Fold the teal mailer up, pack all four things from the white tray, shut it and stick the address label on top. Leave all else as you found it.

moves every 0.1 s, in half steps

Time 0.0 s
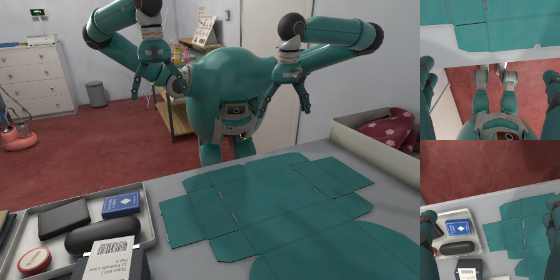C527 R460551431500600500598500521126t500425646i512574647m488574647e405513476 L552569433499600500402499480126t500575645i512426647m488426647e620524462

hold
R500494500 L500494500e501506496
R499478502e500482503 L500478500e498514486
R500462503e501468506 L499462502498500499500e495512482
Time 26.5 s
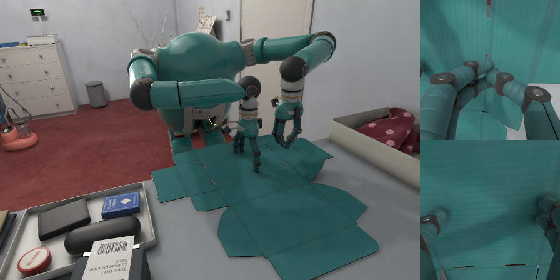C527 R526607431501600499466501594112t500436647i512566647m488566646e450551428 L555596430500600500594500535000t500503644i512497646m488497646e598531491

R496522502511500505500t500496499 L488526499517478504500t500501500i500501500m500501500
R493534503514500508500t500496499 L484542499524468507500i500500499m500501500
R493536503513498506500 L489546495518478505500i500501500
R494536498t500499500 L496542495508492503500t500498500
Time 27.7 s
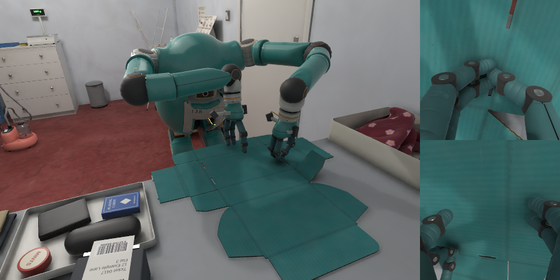C527 R517602447510596475467527590092t500444646i512553647m488553646e445547426 L551608429495599513586498550000t500505644i512498645m488499644e593539485

R462484576468500490500t500501499i500499500m500499500
R465484571471500489500t500501499i500499500m500499500e533470506
R473488556477500491500t500508500i500494500m500495500e542454510
R481494538485500494500t500502500i500499500m500499500e536458508
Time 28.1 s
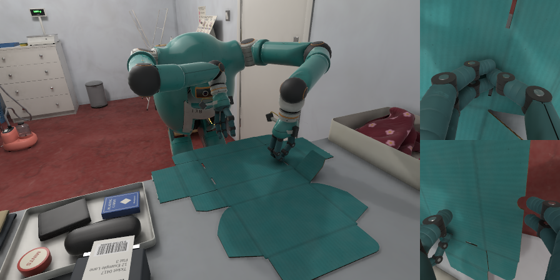C527 R510599460517588456469547582087t500446646i512550647m488550646e451541428 L551608429495599513586498550000t500504644i512498645m488499644e593539485

R490498518494500498500t500502500i500501500m500501500e521478508
hold
hold
R501504498
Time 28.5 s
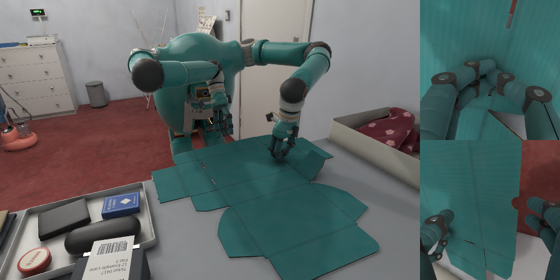C527 R509598462517587454470549582088t500447645i512552647m488552646e454538429 L551608429495599513586498550000t500504644i512498645m488499644e593539485

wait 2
R502502497
R502504497
hold
R502502497
hold
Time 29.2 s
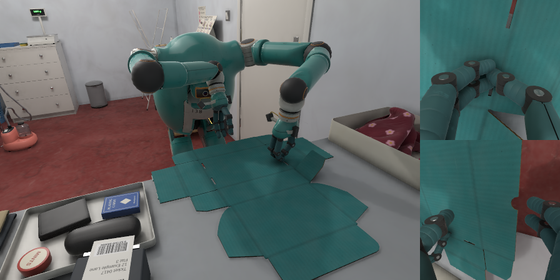C527 R509599461517587454470549582088t500447645i512552647m488552646e454538428 L551608429495599513586498550000t500504644i512498645m488499644e593539485

Rt500498500i500502500m500502500
R509502484505500503500t500490500i500510500m500510500 L506514499t500495497i500501498m500501500
R518502464513500506500t500487500i500514500m500514500 L506502499t500510501i500488501m500487503
R527502441521500508500 L510490500493508503500t500521502i500475502m500476503
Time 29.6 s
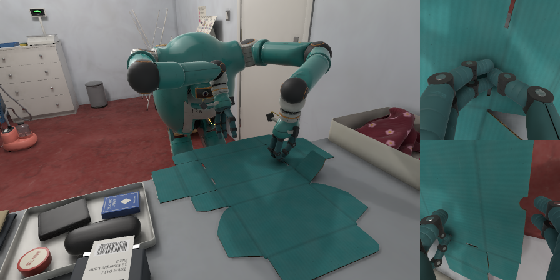C527 R511599456514591460468542585109t500437646i512563647m488562647e451538428 L552608429495599513587498550000t500508644i512493645m488495645e593539485

R534504424528500510500t500494500 L514480500480518511500t500520501i500479501m500479502
R539504417529500511500 L520476502474520516500t500519501i500482501m500479501
R540504415530500509500 L523478502473518518500m500488500
R536512420534498511500 L526484498477512523500t500506500i500494500
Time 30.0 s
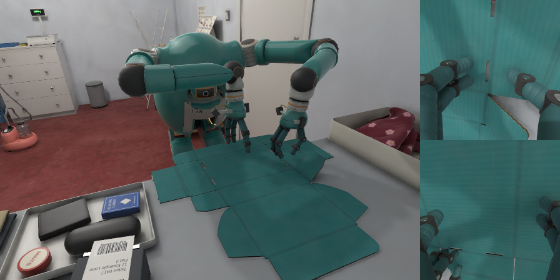C527 R520600439506598482466519592116t500433646i512566647m488566647e445540426 L556603429484599495592517536041t500530646i512472647m488472647e603537495

R532524430535498512500 L529492496483506532500
R522540452532500510500 L531496495486502537500
R508550479528500510500 L533498494486500537500
R501544496515500506500 L531498490488500535500
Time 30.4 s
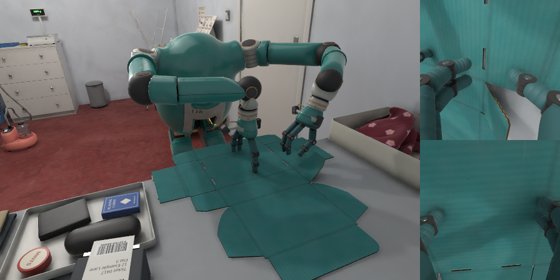C527 R524607431498600505465495593117t500431645i512566647m488566647e450547427 L563601427458590484584545531044t500531645i512470647m488470647e611542506

R500530500 L529498483487500532500
R497532500503500502500 L529502469492500521500
Rt500503501 L529504455
L523504446
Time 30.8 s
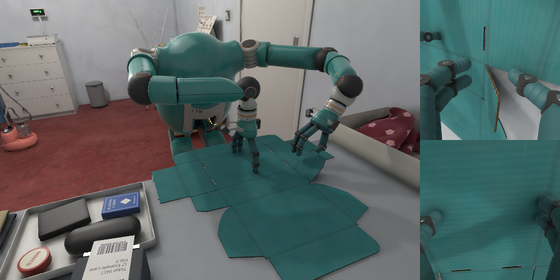C527 R525608431500600502465498594118t500431645i512566647m488566647e449547428 L568601420447582480577557529044t500531645i512470647m488470647e612547507

R497526498t500504501 L521502442
Rt500504502 L521502442
L522502444t500498500i500502500m500502500
L507498459t500497500
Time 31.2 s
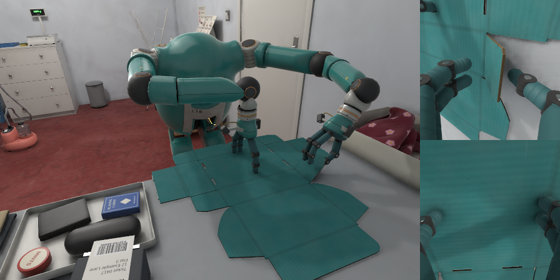C527 R525608431500600501465499594117t500432645i512566647m488566647e449547427 L572600409447582480577557529042t500530645i512471647m488471647e604549496

Rt500504502 L490492476502498494500t500499500i500501500m500501500
L483490486505498486500t500498500i500502500m500502500
Rt500504502 L484488489507500480500t500490497i500508498m500508498
L485492490510500475500t500495500i500505500m500505500
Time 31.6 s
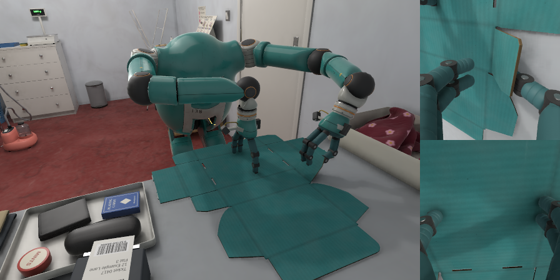C527 R525608431500600501465499594117t500432645i512566647m488566647e449547427 L569598406457589484583546531032t500524644i512475646m488475646e600546491

Rt500505502 L487494491510500472500t500496500i500504500m500504500
L486496492510500472500t500504501i500503501m500503501
Rt500505502 L487496491512500472500i500504501m500504501
L487498491512500472500i500504500m500504500
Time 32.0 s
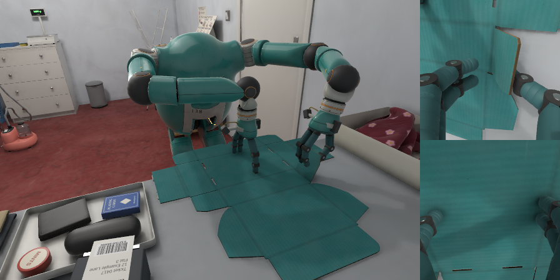C527 R525608431500600501465499594116t500432645i512566647m488566647e449547427 L566597405477597492591525534031t500527645i512479647m488479647e593540485

L487500491511500471500i500505500m500505500
L489500492510500472500i500506500m500505500
L489498492508500474500m500505500
L495500494508500481500i500505500m500505500
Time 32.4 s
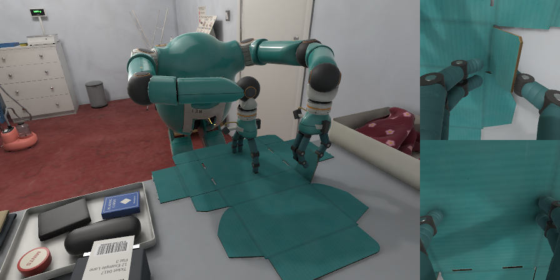C527 R525608431500600501465499594116t500432645i512566647m488566647e449547427 L564596404497600498594504535026t500528645i512485647m488484647e584536479

Rt500505503 L500502497505500489500i500506500m500505500
L504502498i500506500m500505500
Rt500506502 L504502498501500498500i500506500m500505500
Li500506500m500505500
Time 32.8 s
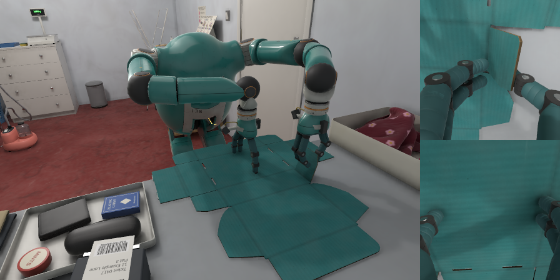C527 R525608431500600501465499594116t500433646i512566647m488566647e449547427 L564596404500600500594500535020t500527645i512491647m488490647e582535477

Li500506500m500505500
Li500502499
Lt500492498i500505497m500505497
Lt500483495i500511494m500510494
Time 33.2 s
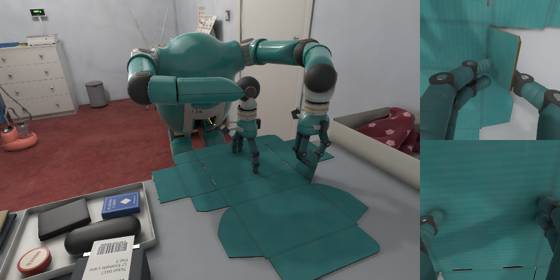C527 R525608431500600501465499594116t500433646i512566647m488566647e449547427 L564596404500600500594500535011t500524645i512497645m488496645e582535477

Lt500475490i500516491m500516491
Lt500480491i500514492
Lt500482492i500515492m500513494
Li500515493
hold
L502504497t500482492
L503506495t500481492i500515492
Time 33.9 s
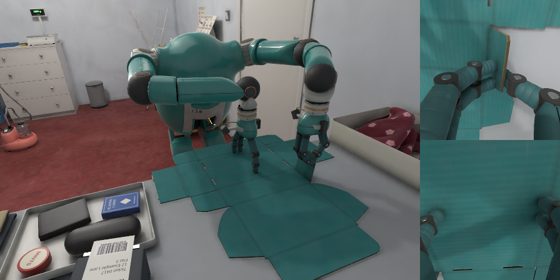C527 R525608431500600501465499594116t500433646i512566647m488566647e449547427 L564596404500600500594500535000t500516643i512502644m488502643e582535477

Rt500505501
hold
hold
R497530500t500506502 L500500500
R497532500 L498494506
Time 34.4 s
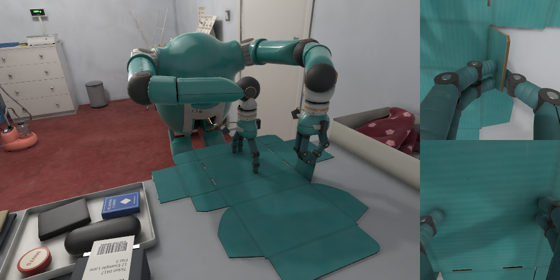C527 R525608431501600501465499594116t500433645i512566647m488566647e449547427 L564596405500600500594500535000t500516643i512502644m488501643e582535477

L491488516t500480491i500516491m500514494
L486484527
L484484533
L482490536
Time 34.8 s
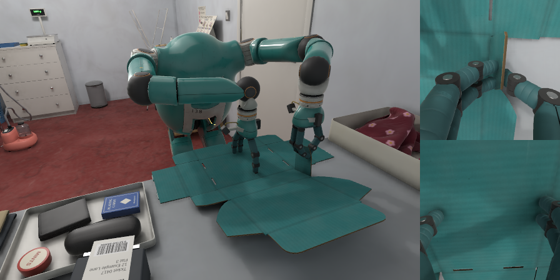C527 R525608431501600500465500594116t500433645i512566647m488566647e449547427 L562592409500600499594500535000t500517644i512503644m488502644e587532481

L480494539e522482518
L480500542
L483508542
Rt500505503 L482512539
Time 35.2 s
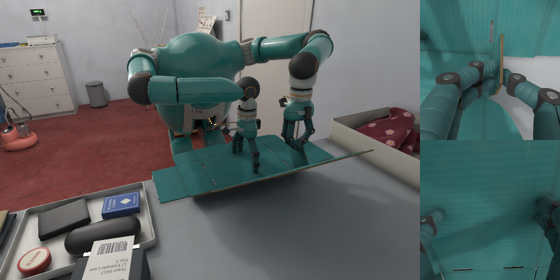C527 R525608431501600500465500594116t500433645i512566647m488566647e449547427 L558591418501600498594500535000t500517644i512503644m488502644e592529485

L482518539
L485524538
L486530537
L490532532503500502500
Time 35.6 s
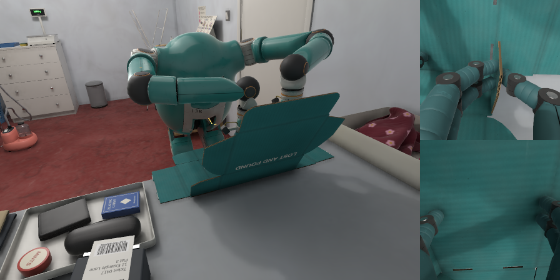C527 R525608431501600500466500594116t500433646i512566647m488566647e449547427 L554594426501600498594500535000t500517644i512503644m488502644e596529489

L492532526
L495528518
L499520509
Rt500505501
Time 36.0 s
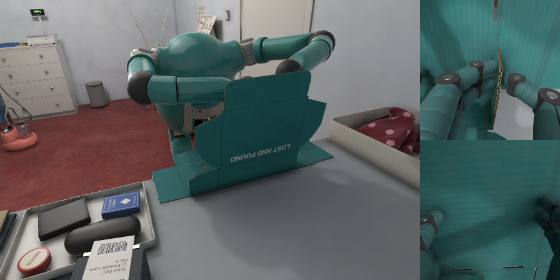C527 R525608431501600500466500594116t500433646i512566647m488566647e449547427 L553598430501600499594500535000t500517644i512503644m488502644e597531490

hold
Ri500499500
L501510498504498501500
L498514496510490502500t500482492i500513493m500511494
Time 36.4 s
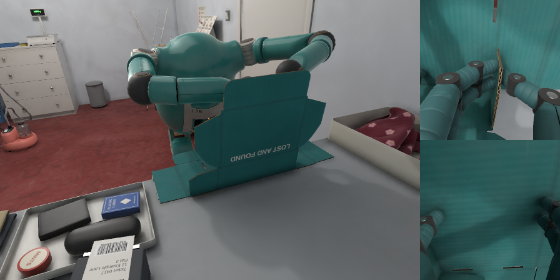C527 R525608431501600500466500594116t500433645i512566646m488566646e449547427 L553598430501600499594500535000t500517644i512503644m488502644e597531490

L493520493517482504500t500483493i500512494m500510495
L491528491520478507500t500484493i500511494m500509495
L494536491520478507500t500485494m500509496
L500542490514484505500m500508496
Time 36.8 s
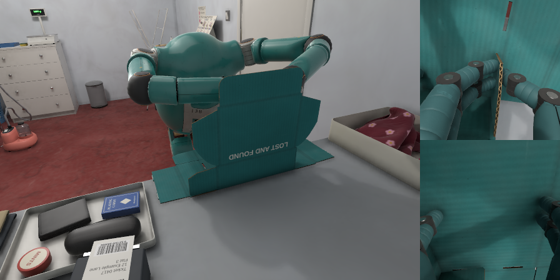C527 R525608431501600501466500594116t500432645i512566646m488566646e450547427 L550601429496599511588498548000t500517644i512503644m488502644e593534485

Rt500506502 L504546491506494502500t500486494i500510494
L505548493i500508496
L505548493
L505542493
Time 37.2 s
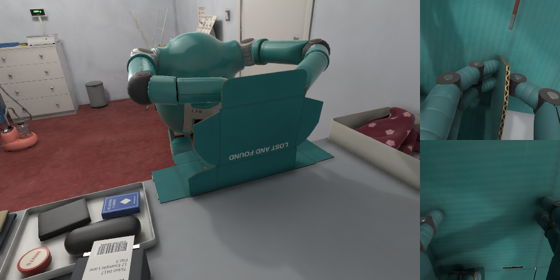C527 R525608431501600501466500594117t500432645i512566646m488566646e450547427 L551607429495599514586497550000t500517644i512504644m488502644e592537484

L503536495
Rt500507503 L503530495t500486495
hold
hold
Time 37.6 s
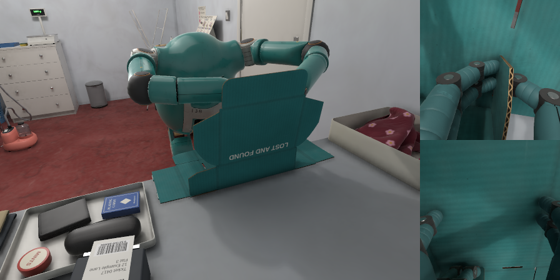C527 R525608431501600501465500594117t500432645i512566647m488566646e450547428 L551608428495599513586497550000t500518644i512504644m488503643e591538484

hold
R494512505505498503500t500508501i500495500m500496500 L505534496
R491492516494498501500t500514500i500488500m500488500 L505538496
R490474539482500495500t500511499i500488500m500488500 L505540496
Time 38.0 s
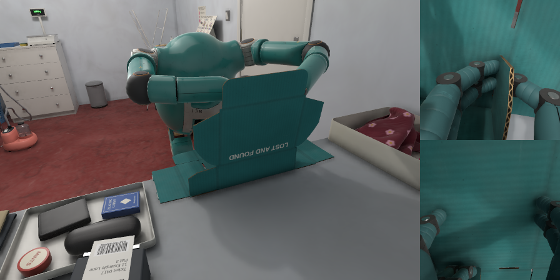C527 R524607433501600497465503594105t500439646i512561647m488561647e448546427 L551608428495599514586497550000t500518644i512504644m488503643e591538484

R490462564471500489500t500507499i500495500m500495500e490458498
R488472580466500489500t500502500
R490484588466500489500t500500501i500494500m500494500
R487490591469500488500t500496500i500497500m500496500
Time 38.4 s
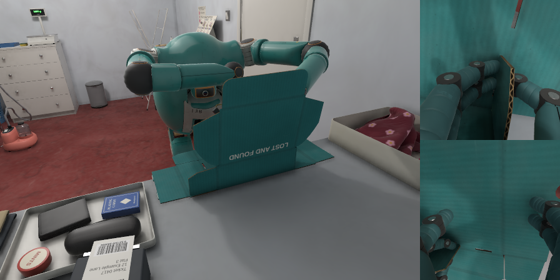C527 R520601450510596473467529590092t500445646i512554647m488555647e450539428 L550608428496599514586497550000t500518644i512504643m488503643e591538483

R488494587469500488500t500501500i500499500m500499500
R491512565477500491500t500509500i500494501m500494501
R497532539485500494500t500503499i500501500m500501500
R501548508t500503500i500497500m500496500e528524512
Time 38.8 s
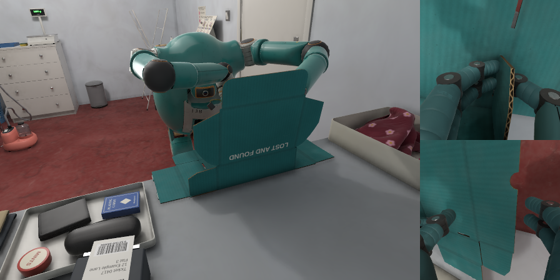C527 R518603465517588455469548582083t500449646i512549647m488550647e462540431 L550608428496599514586496550000t500518644i512504643m488503643e591538483

R508552486497500500500t500497500i500503500m500502500
R513534460i500502500m500502500
R518510447502500501500
R514480459
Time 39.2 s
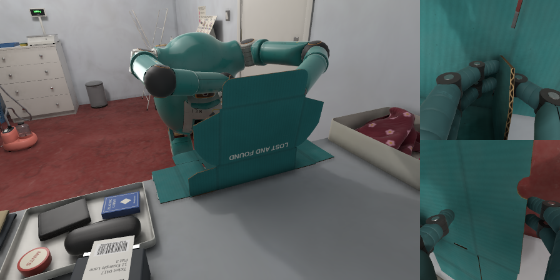C527 R520609458517587454470549582088t500447646i512551647m488552647e461543431 L550608428496599514586496550000t500518644i512504643m488503643e591538483

R508454481503500500500
R508442486504500501500
R508444479e485458497
R512448469504500501500m500497500e482460497 Le502512501
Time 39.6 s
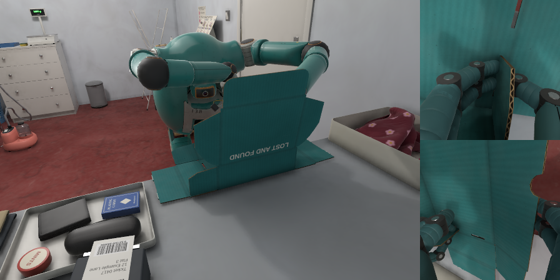C527 R521598455517588455469548582090t500447646i512554647m488554647e458536430 L550608428496599514586496550000t500518643i512504643m488503642e591538483

R516452460506500502500i500497500
R518462449506500502500m500496500
R519476445508502503500i500496500
R521488442508502503500i500495500m500494500
